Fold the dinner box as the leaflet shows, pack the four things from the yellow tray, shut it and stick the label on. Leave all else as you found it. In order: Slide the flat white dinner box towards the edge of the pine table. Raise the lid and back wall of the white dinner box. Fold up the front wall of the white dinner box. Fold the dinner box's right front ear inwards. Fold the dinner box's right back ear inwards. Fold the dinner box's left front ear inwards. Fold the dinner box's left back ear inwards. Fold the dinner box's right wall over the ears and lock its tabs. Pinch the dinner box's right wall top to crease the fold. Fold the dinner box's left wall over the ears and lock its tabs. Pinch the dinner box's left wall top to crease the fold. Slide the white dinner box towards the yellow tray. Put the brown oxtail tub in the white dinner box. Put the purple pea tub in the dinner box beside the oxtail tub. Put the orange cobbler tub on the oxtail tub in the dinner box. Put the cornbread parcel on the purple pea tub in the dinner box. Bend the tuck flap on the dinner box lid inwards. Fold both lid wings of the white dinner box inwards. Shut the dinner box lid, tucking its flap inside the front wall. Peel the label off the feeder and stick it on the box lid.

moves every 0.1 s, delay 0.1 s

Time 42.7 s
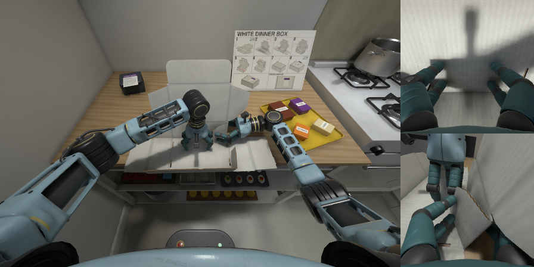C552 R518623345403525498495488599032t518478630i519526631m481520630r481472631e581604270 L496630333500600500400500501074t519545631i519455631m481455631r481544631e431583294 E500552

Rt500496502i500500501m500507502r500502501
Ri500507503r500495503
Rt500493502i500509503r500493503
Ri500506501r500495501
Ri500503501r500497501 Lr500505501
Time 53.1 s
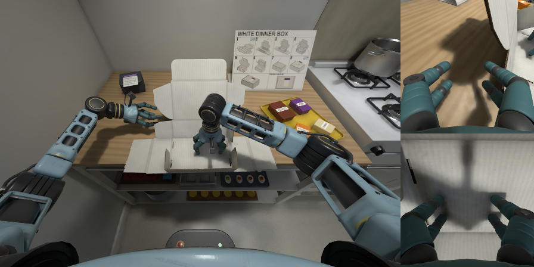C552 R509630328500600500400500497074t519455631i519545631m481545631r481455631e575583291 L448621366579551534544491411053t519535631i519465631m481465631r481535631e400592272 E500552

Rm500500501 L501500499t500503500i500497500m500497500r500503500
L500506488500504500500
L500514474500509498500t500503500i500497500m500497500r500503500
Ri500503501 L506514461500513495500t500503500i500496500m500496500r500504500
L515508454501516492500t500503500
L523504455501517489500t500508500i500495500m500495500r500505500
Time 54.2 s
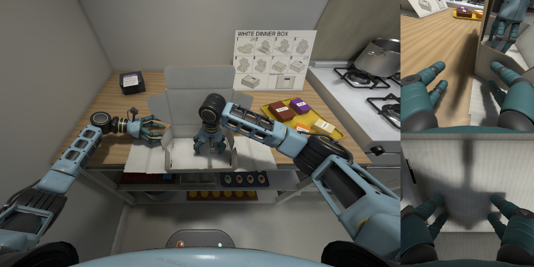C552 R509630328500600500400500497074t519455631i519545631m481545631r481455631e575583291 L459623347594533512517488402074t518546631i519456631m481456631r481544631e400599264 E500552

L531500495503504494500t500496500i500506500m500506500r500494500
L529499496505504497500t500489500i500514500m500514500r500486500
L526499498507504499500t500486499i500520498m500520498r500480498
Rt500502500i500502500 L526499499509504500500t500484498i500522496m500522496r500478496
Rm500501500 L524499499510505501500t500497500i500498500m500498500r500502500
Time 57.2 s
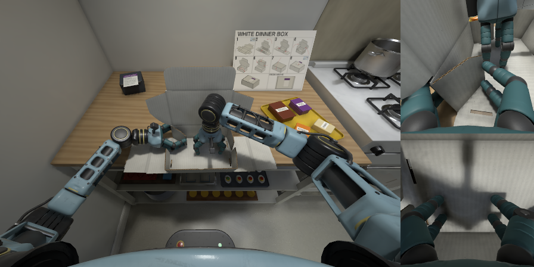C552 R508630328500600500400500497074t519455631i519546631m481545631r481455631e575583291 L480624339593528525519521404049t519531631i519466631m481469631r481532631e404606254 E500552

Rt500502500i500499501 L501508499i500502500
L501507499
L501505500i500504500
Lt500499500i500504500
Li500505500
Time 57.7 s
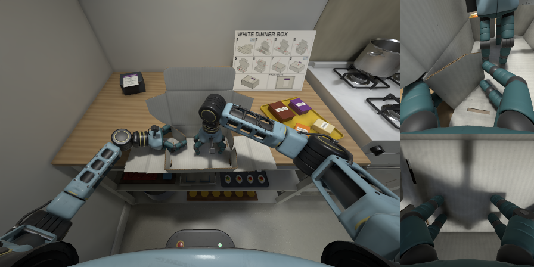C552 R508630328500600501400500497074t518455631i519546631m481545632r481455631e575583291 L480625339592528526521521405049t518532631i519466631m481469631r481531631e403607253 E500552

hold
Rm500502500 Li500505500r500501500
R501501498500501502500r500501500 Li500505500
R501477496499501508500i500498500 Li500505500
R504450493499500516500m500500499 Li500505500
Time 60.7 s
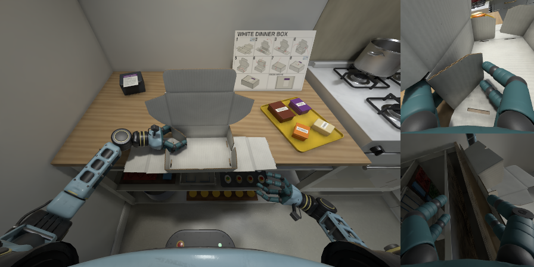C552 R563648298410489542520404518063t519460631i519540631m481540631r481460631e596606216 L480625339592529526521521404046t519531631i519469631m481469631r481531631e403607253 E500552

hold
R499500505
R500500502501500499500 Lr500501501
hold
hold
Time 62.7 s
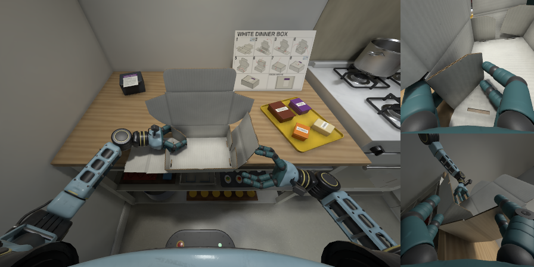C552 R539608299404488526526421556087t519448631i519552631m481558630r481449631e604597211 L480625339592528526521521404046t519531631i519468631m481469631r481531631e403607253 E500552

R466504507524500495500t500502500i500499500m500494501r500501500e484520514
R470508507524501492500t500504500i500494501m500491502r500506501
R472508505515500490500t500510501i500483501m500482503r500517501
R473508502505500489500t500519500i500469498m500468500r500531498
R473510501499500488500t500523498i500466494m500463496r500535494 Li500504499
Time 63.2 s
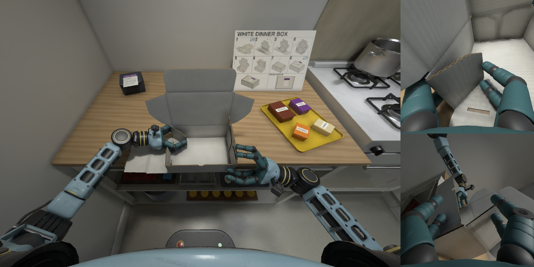C552 R527609301403489523519410539070t519455632i519542632m481549632r481456632e600603215 L480625339592528526521521404046t519531631i519469631m481469631r481531631e403607253 E500552

R476513500496500487500r500527494 Lr500503500
R480516500494500486500t500494500i500514501m500503499r500488500
R486516502494500485500t500488501i500522503m500512500r500478502
R491515502494500482500t500496501i500514503m500508500r500480503
R498510500494499470500t500493500i500513500m500511499r500486500 Lt500500499
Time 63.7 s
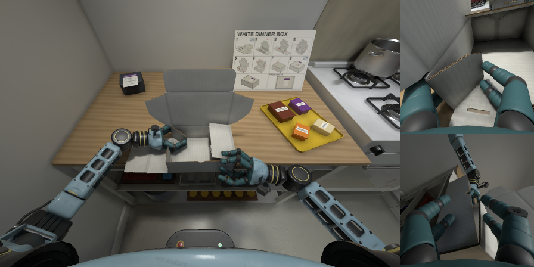C552 R519615301403507523503410544053t519463631i519533631m481538631r481464631e604601219 L480625339592528526521521404046t519531631i519469631m481469631r481531631e403607253 E500552

R504504497494497457500m500507499r500495500 Lr500504501
R509498496495494446500t500489500i500512500m500511499r500493500 Li500504500
R514494497498490440500t500494500i500507500m500505500r500497500
R518490501502484437500t500496500
R519486506507477437500t500499500i500500499m500498501r500501500
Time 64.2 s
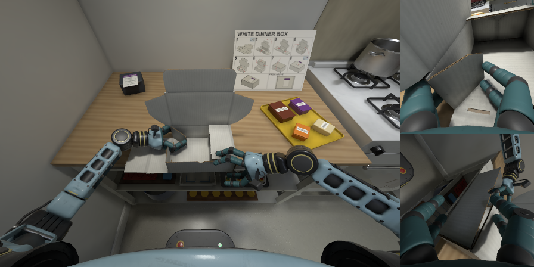C552 R520617298423562512449428546074t519455631i519545631m481554629r481455631e618584237 L480625339592528526521521404046t519531630i519469631m481469631r481531631e403607253 E500552

R513482508508470440500t500506500i500490500m500485502r500510500 Lt500500501
R506479509507466445500m500484502e442498602
R499481507504468452500t500506500i500490500m500483502r500509500e444479593
R496484505502472461500t500508499i500490499m500483500r500510499e452467575
R497490503501481473500t500509499i500489499m500483500r500511499e467472549
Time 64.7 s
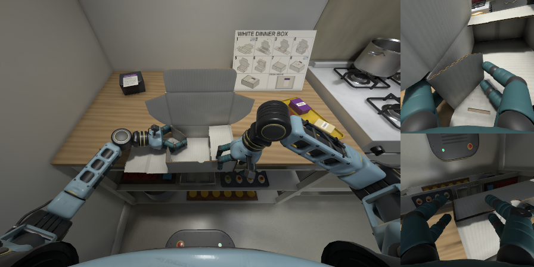C552 R525612301482598501402482511058t519461631i519535631m481544631r481464631e604585271 L480625339592528526521520404045t519531631i519470631m481469631r481531631e403607252 E500552

Rt499500500i500504500m500496500r500497500
R500498500t500497500r500493500
R500499500500498498500 Li500502499
R500500499t500498500r500496500
Rm500502500
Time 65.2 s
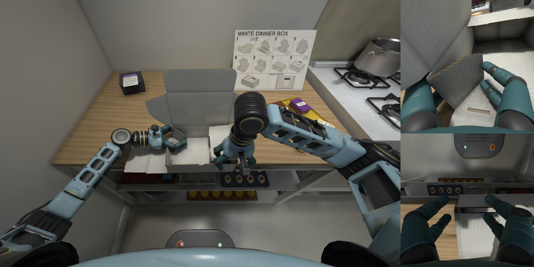C552 R525609301500600500400500499058t519463631i519537631m481537631r481462631e595578283 L480625339592528526521521404046t519531631i519469631m481469631r481531631e403607252 E500552

hold
R500504501 Lt500500499
R499509504e502494501
R499514506m500502500e504491501 Li500502500
R499517506e505491501
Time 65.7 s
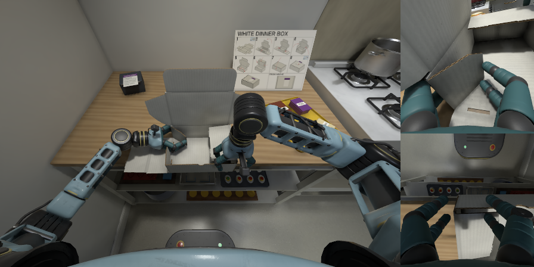C552 R525611302500600500400500498059t518462631i519538631m481538631r481462631e595578284 L480625339592528526521521404046t519531631i519469631m481469631r481531631e403607252 E500552

R500516506e504491501
R500512507e501492502
R501510508t500502500i500496500m500496500r500504500e502494501 Lt500499501r500504500
R503511506t500508499i500487499m500487499r500513499
R504514504t500516498i500476496m500475496r500524496
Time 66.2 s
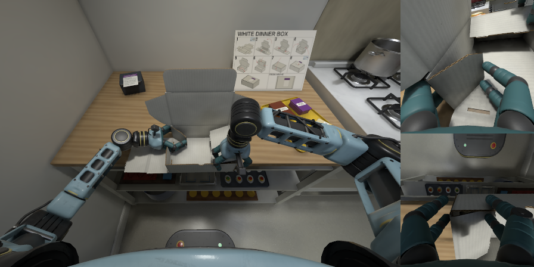C552 R525616304500600500400500498057t518463631i519536631m481538631r481463631e597575284 L480625339592528526521521404046t519531631i519469631m481469631r481531631e403607252 E500552

R505517502t500525493i500464488m500462488r500536488
R504520501t500517495i500475491m500472491r500528491
R504522500t500494502i500512503m500506502r500499501
R503522500t500491505i500519508m500511505r500500503 Lr500505501
R505520500i500522508m500514506
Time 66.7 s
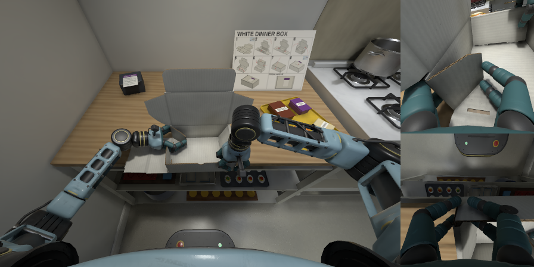C552 R526622305500600501400500498018t518480628i519513627m481517628r481475629e598576282 L479625339592528526521521404046t519531631i519469631m481469631r481530631e403607253 E500552

R508515501t500500501i500501502m500499502r500502501 Li500503500
R510509500t500510497i500481494m500482495r500514495 Lt500500499
R508505500t500508498i500481495m500483495r500512496
R503504500t500501500i500495498m500494498r500503499 Lr500505501
R499504500t500491502i500513503m500503500r500493502
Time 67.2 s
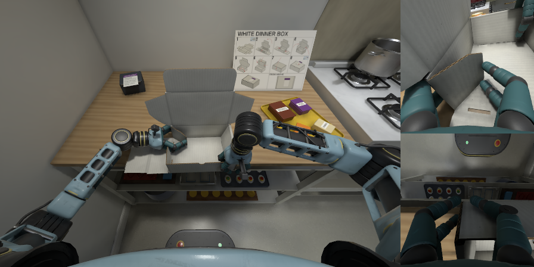C552 R529627305499600501400499498010t518484629i519510628m481522630r481482629e601577279 L480625339592528526521521404046t519531631i519469631m481469631r481531631e404607252 E500552

R496504500t500489502i500518504m500506501r500490502
Rt500502501i500500502m500501500r500497501
R498501500t500511501i500497501m500501501r500499501 Lt500500501
R501500499r500499500
R504499499t500505500i500495500r500499500
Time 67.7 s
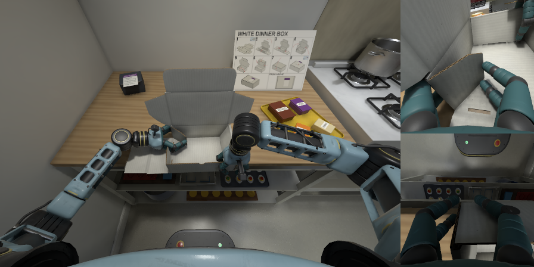C552 R528628305500600501400500498019t518483631i519518631m481527631r481476631e600578280 L480625339592528526521521404046t519531631i519469631m481469631r481531631e403607252 E500552

R505497500t500502499i500496499m500495499r500504499
R506496500t500510495i500483493m500481494r500518494
R505495500t500519490i500472484m500466486r500532486
R505495500t500523486i500466477m500459478r500537479
R504494499t500514491i500478485m500464482r500528484
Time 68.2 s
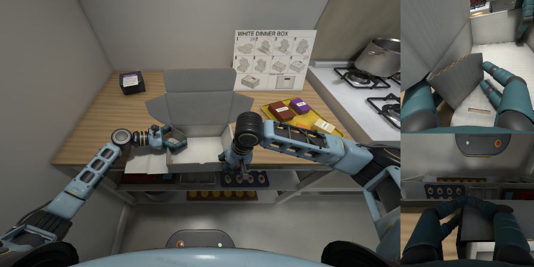C552 R530627305500600500400500498000t518494627i519505626m481523631r481485628e601577279 L480625339592528526521521404046t519531631i519469631m481469631r481531631e403607252 E500552

R503493499t500507496i500487493m500474489r500519491 Lt500500499
R501493499t500501500i500496498m500490496r500507498 Li500502499
R500494500t500495502i500506502m500506502r500495502
Rt500492503i500511504m500510503r500491503 Lr500506500
R499497500r500492502
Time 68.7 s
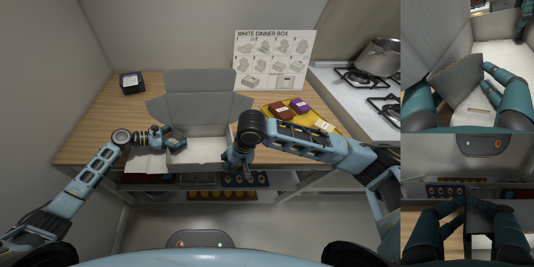C552 R531625305500600500400500498000t518491628i519507627m481514628r481488628e602576279 L480625339592528526521520404046t519531631i519469631m481469631r481531631e403607252 E500552

Rt500505499i500494498m500493498r500507498 Li500502500
Rt500516493i500478489m500477490r500522490
Rt500524487i500467478m500466480r500533480 Lt500500501r500506501
R500500500t500516491i500477484m500476486r500525485
Rt500510495i500485491m500485492r500517491
Rt500507496i500489493m500487494r500515493
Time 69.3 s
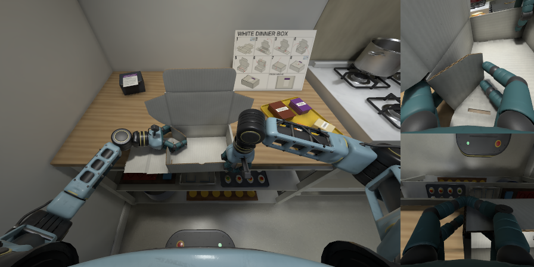C552 R530625305500600500400500498000t518494627i519504626m481510627r481490628e602576279 L480625339592528526521521404046t519531631i519469631m481469631r481531631e403607252 E500552

Rt500497500i500500499m500496499r500506498
Rt500486503i500514504m500506503r500494502 Lt500499500
Rt500483504i500519505m500510503r500490503
Rt500487503i500519505m500510503r500489503
Rt500495501i500514503r500493502
R499494499t500498501i500510502m500505501r500496501 Li500502500r500506501
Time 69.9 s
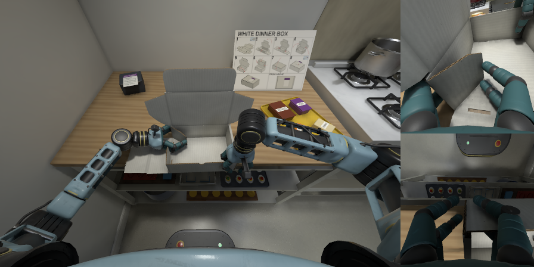C552 R530624305500600501400500498025t518478631i519520630m481518630r481482630e602576279 L480625339592528526521521404046t519531631i519469631m481469631r481531631e403607252 E500552

R499483498t500499500i500502500m500502500 Lt500500499
R499466498i500498499
R499449499i500496499e498478511
R504446508t500501500e501469511
R511456525i500498500e502470509
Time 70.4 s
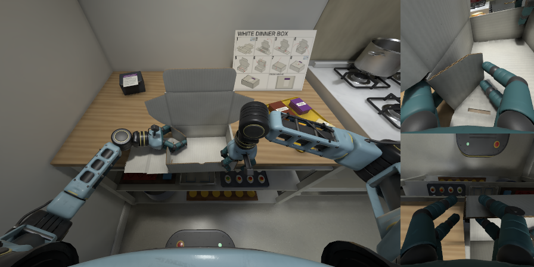C552 R530616305500600501400500498032t518476631i519525631m481522631r481479631e602573280 L480625339592528526521521404046t519531631i519469631m481469631r481531631e403607252 E500552

R516474538i500498500e502479505
R515490542e499489504
R511501534
R505508521 Lt500499501
R501512509
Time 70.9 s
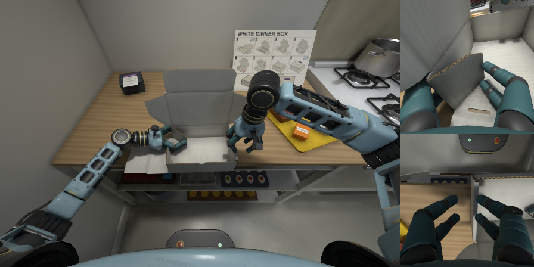C552 R535606317499600500400499498029t518477631i519523631m481522631r481479631e602565283 L480625339592528526521521404046t519531631i519469631m481469631r481531631e403607252 E500552

R499515503
R499515500
R499514500 Lr500507501
R501514500 Lr500507501
Rm500502501
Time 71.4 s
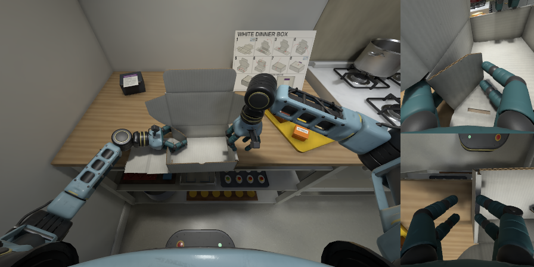C552 R535610320499600501400499498027t518477631i519521630m481521630r481479631e602567283 L480625339592528527521521405046t519531632i519469631m481469631r481531631e404607253 E500552

Ri500502502
R502511500m500503502 Lt500500499
Ri500503503m500504503
Lr500508501
Ri500504503m500505503
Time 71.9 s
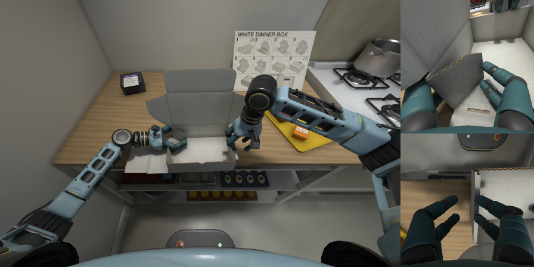C552 R535610320498600501400498498026t518477631i519520629m481520630r481479631e602567283 L480625339592528527521521405046t519531631i519468631m481469631r481530631e404607253 E500552

R495503501t500498500i500508503m500509503r500497500
R483488502m500510503
R463481504t500493500i500515503m500516503r500493500
R442483507i500511501m500512501r500494500 Li500503499r500508500
R435502509t500494500i500505499m500505499r500494500 Lr500508500
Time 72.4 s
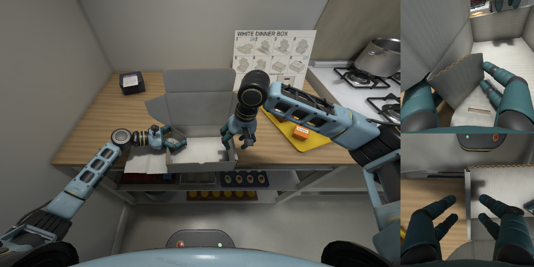C552 R528607320499600500400499498040t518473631i519530633m481530633r481474631e598567286 L479625339592528526521521404046t519531631i519469631m481469631r481531631e403607252 E500552

R442529513m500499499
R458548515i500499499m500498499 Lt500500501
R475554514
R488554510m500499499e488518499 L500503501
R496552506 L499499506
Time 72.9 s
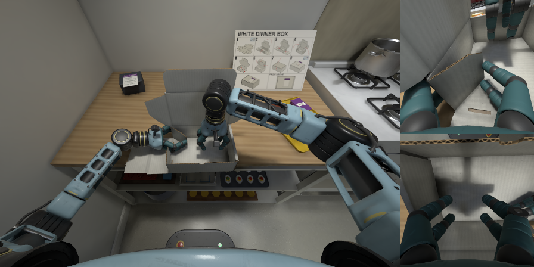C552 R510619325500600499400500498047t518469631i519532631m481532632r481470631e580571294 L480625339592528526521521404045t519531631i519470631m481469631r481532631e404607252 E500552

R499543502 L492495510i500501500
R500528501 L478492512r500505501
R501514500 L462489509i500499501
L449487504i500498500r500496500e480486497
L441487498t500499499r500494499e475484490
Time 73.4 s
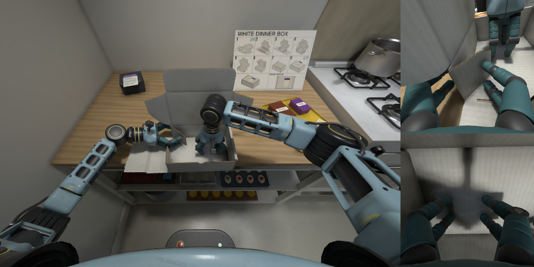C552 R509630327500600500400500498046t518468631i519531631m481531631r481469631e578575294 L473622342592529526521521405045t519532632i519470631m481469631r481538632e402605254 E500552

L438486491i500499500r500494499
Rt501501500 L444486475507504499500t500502499i500498500m500498500r500498499
L455486456519511496500t500502500
L465489438532518494500t500504500i500496500m500496500r500503500
Rm500501501 L472492428541521493500
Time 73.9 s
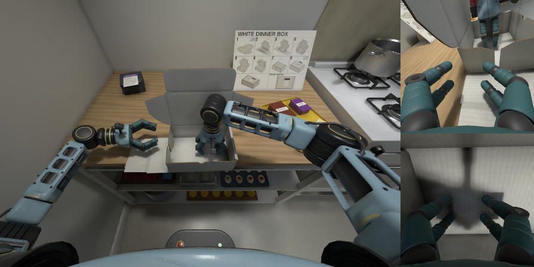C552 R510630327500600500400500498046t519468631i519531631m481531631r481469631e579575294 L451617334594525524516531406048t519532631i519468631m481468631r481533631e393600247 E500552

Rt500501501i500500501 L476497423546519494500t500504500i500496500m500496500r500504500
L479503421548515495500i500497500m500497500
L482511421550509496500t500504500i500496500m500496500r500504500
Rt500502501 L484519422551503496500
L486533431548496496500t500503500i500496500m500496500r500503500
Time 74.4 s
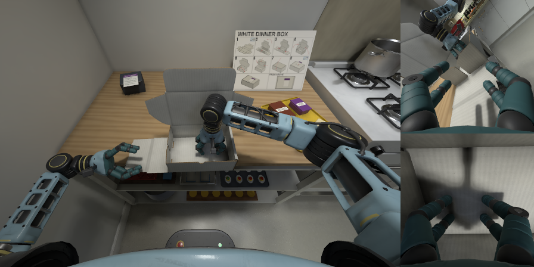C552 R510630327500600500400500498046t519468631i519531631m481531631r481469631e579575294 L442617305599507514504579439058t519538631i519463631m481463631r481537631e394603225 E500552

L488552445542487496500e544513452
L491570466532480496500
Rm500501500 L495582487522475495500
L500575506513477495500
L504554522506483496500
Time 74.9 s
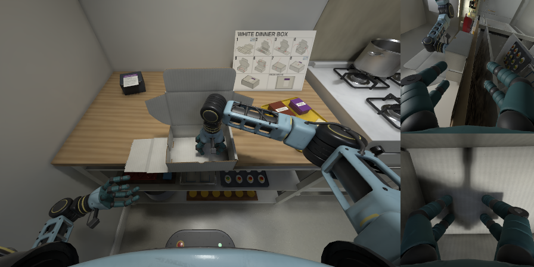C552 R510630327500600500400500498046t519469631i519531631m481531631r481469631e578575294 L436639290593489535517598485064t519540631i519460631m481460631r481539631e410609208 E500552

Rt500502500 L506529533
L504509539
L503500535
Rm500502501r500499500 L501497524
hold
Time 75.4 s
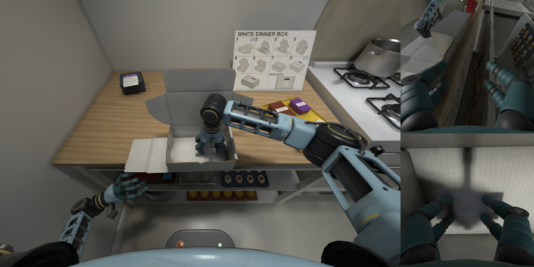C552 R510630327500600500400500498046t519469631i519531631m481531631r481469631e578575294 L438648302588485544521597491064t519540631i519460631m481460631r481539631e417615219 E500552

hold
hold
hold
hold
L500489500500499500500t500502500i500498500m500498500r500503500
L501477500t500505500i500495500m500495500r500506500
